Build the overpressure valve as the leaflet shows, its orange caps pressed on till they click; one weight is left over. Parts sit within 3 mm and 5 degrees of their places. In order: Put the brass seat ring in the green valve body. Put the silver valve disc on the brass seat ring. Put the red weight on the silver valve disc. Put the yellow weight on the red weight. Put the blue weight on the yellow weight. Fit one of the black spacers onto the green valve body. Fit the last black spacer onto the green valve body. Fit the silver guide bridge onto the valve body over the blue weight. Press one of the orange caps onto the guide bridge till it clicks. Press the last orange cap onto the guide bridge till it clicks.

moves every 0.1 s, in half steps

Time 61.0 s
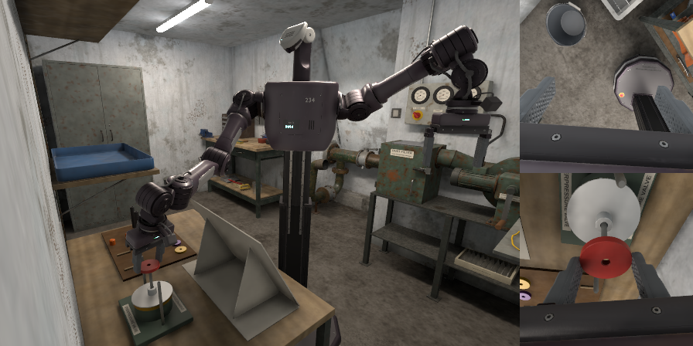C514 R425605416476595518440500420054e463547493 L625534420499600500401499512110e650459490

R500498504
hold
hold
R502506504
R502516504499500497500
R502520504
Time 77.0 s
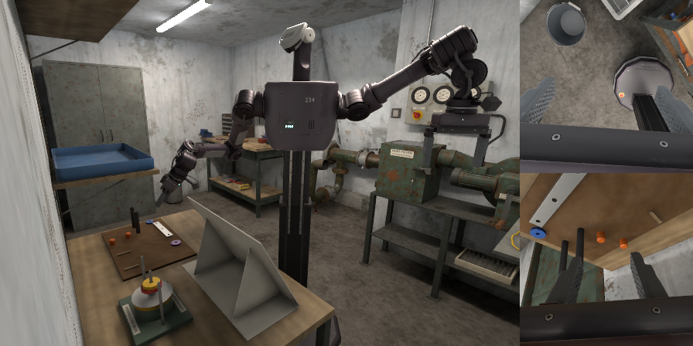C514 R397599519445583502496500400052e469552591 L625534420499600500401499512110e649459489

R438546605500510486500
R435550601500506486500
R433552597499504483500
R431554593497502482500
R432558587499498480500
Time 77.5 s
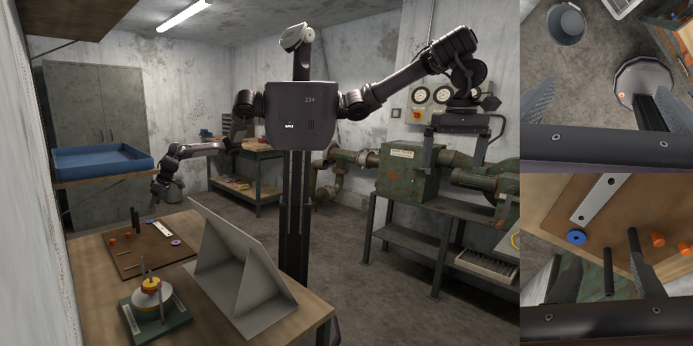C514 R378613546459591504490500400052e467549594 L625534420499600500401499512110e649459489

R438562574499496483500e443482489
R448566559498496485500
R468558539499496490500
R487546520500498496500
R498524511501500498500
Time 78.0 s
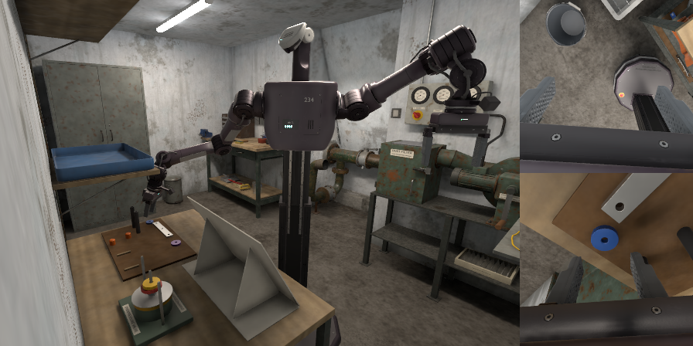C514 R366630560471596502494500400052e455547590 L625534420500600500401500512110e649459489

hold
hold
hold
R500520500
R500538500
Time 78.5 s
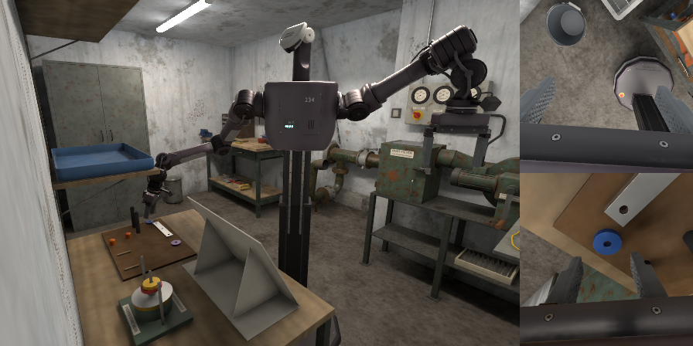C514 R366632560471596502494500400052e454547589 L625534420500600500401500512110e649459489

R500538500
R502528501500498500460
R502516501500498500460
R502506501500500500460
hold
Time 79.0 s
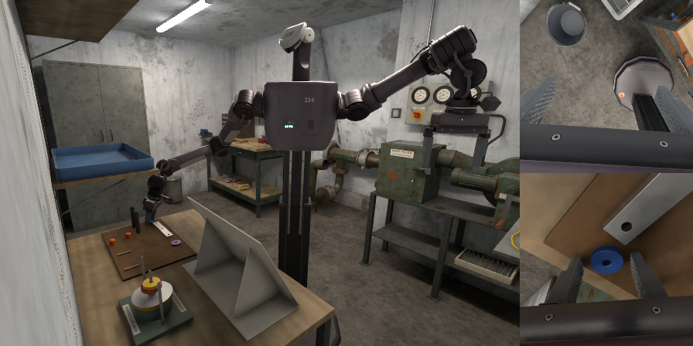C514 R366639560471596502494500400052e453548587 L625534420500600500401500512110e649459489

hold
R502500504499500502460
R502500504499500502490
R503500502500500500490
R502500501500500500490
